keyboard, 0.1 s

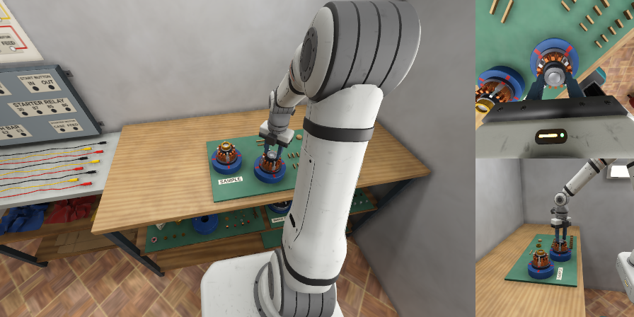R 134 550 523, 0 100 0, 83 0 -56, 41. Base. Camera 680, 0 74 67, 100 0 0

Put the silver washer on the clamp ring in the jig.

> f2 x10
